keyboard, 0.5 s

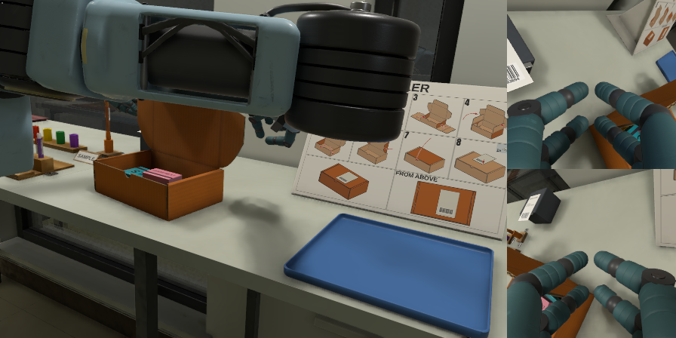R 41 149 809, -27 56 78, 85 52 -9, 5, tips 19 -11 131, 19 10 131, -19 10 131, -19 -10 131. L -284 149 1057, 83 56 -4, 32 -53 -79, 5, tips 19 11 131, 19 -10 131, -19 -11 131, -19 11 131. Base. Camera 1174, 1 27 96, 100 -5 0

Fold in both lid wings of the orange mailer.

R> a26 r1 w4 L> d13 s24 x1
